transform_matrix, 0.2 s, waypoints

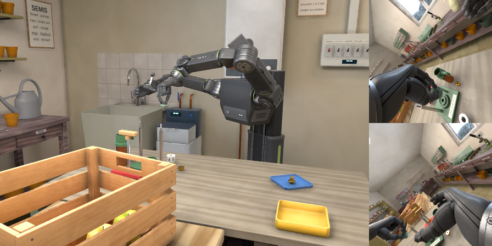R 572 -162 1141, 4 100 -7, 100 -4 0, 75, tips 13 -5 104, 17 83 105, 3 83 105, -11 83 102, -23 82 89. L 568 35 1109, 13 14 -98, -99 10 -12, 4, tips 13 -28 105, 20 -47 105, 5 -43 106, -8 -36 49, -18 -34 45. Base. Camera 1214 1360 1302, -49 -85 -20, -87 49 1
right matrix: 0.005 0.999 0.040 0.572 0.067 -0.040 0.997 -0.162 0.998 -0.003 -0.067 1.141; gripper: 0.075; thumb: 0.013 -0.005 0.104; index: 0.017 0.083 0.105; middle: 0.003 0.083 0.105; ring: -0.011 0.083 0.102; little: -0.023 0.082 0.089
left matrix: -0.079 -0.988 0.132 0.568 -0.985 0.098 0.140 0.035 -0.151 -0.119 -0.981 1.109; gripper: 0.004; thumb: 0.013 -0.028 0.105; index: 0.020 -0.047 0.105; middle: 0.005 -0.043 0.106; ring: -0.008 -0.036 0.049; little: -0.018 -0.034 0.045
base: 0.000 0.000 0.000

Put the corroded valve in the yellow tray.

right matrix: 0.005 0.999 0.039 0.572 0.068 -0.040 0.997 -0.163 0.998 -0.003 -0.068 1.140; thumb: 0.013 -0.004 0.104; middle: 0.003 0.084 0.106; ring: -0.011 0.084 0.102; little: -0.023 0.083 0.088
left matrix: -0.088 -0.987 0.134 0.564 -0.985 0.107 0.138 0.049 -0.151 -0.120 -0.981 1.109; gripper: 0.000; thumb: 0.012 -0.035 0.103; index: 0.019 -0.041 0.103; middle: 0.005 -0.040 0.104; little: -0.018 -0.034 0.044
base: 0.000 0.000 -0.001
